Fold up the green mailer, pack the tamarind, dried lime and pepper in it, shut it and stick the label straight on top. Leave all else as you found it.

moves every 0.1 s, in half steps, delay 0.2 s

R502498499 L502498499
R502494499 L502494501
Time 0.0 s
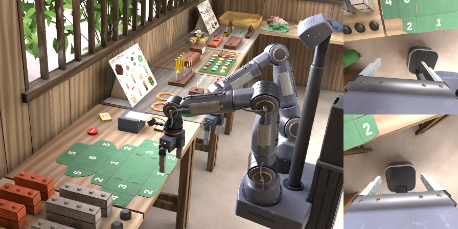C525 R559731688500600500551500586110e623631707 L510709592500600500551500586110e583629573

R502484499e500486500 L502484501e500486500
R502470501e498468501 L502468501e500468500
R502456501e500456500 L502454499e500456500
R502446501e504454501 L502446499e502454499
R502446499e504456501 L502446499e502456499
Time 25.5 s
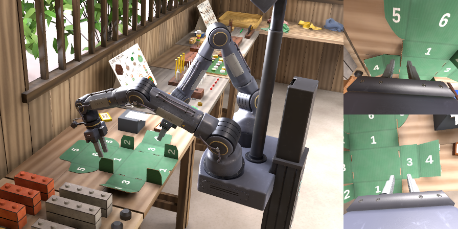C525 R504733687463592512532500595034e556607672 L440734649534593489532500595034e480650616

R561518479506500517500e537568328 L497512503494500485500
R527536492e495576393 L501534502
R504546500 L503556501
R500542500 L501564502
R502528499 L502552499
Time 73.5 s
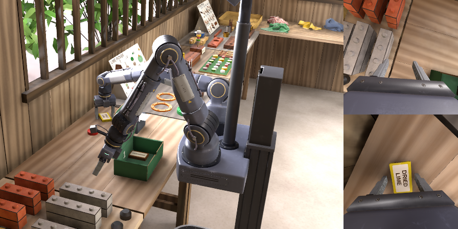C525 R422755783496599510593500536076e487669738 L440725605457590505512500599066e502602600

R504498499500500500496
hold
R502496500500500502496
hold
R502498500500500500496
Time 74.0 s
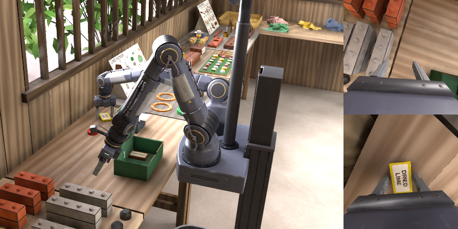C525 R422755783496599510593500536064e487669738 L440725605457590505512500599066e502602600

hold
R502500500500500500496
hold
R504498499500500500496
hold
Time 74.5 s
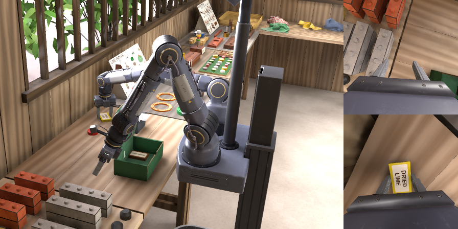C525 R422755783496599510593500536056e487669738 L440725605457590505512500599066e502602600

R502498500500500500496
hold
R502498500500500500496
R502490500
R502478500
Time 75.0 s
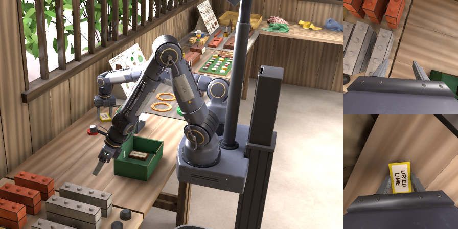C525 R422755783496599510593500536054e487669738 L440725605457590505512500599066e502602600

R504450499500500500505
R504418499e506450489
R516402489500496500500e507424472
R541416473500492500500
R565438456500488500500
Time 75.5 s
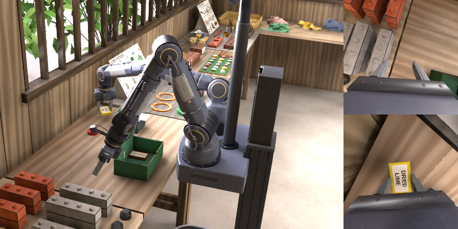C525 R423741782496599510593500537054e487658735 L440725605457590505512500599066e502602600

R583466444500486500500
R592484438500484498500
R595490436500482498500
R595490438500482498500
R594490440500484498500
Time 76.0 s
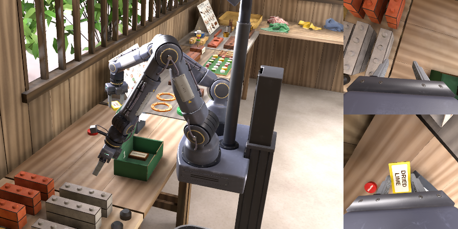C525 R443731768494599509587501549054e497630721 L440725605457590505512500599066e502602600

R595490438500484498500
R592490438500484500500
R593490438500484500500
R592490440500484498500e556454476
R592490440500484498500e558458476
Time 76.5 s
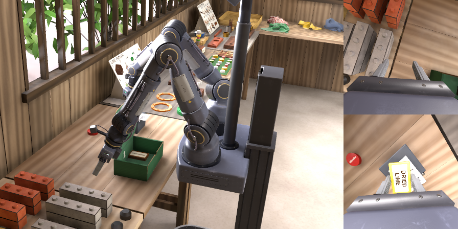C525 R470729750493599509578500563054e513612715 L440725604457590505512500599066e502602600

R592490438500484498500e561460479
R593490434500482500500e565460481
R584490430500482500500
R561492418500482498500
R525496405500482498500
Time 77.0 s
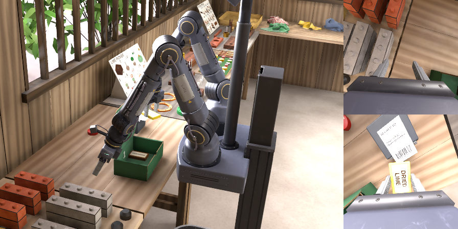C525 R490727735491599508568500573054e530601709 L440725605457590505512500599066e502602600

R495498395500480500500
R476500393500482500500
R468500394498482500500
R468500394498482500500
R468500394498484500500
